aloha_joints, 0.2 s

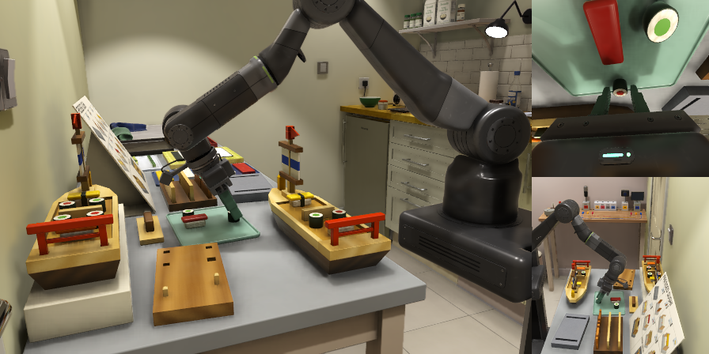R joints -70 59 63 -6 83 -11, 322 468 29, -5 -45 -89, 99 -11 0, 36. Torso joints 480. Base. Camera -535 784 337, 88 -41 -25, -43 -90 -3
[-1.225, 1.037, 1.107, -0.107, 1.451, -0.200, 0.32, 0.480, 0.000, 0.000, 0.000]

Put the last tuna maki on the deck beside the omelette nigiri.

[-1.225, 1.039, 1.104, -0.108, 1.456, -0.200, 0.22, 0.480, 0.000, 0.000, 0.000]
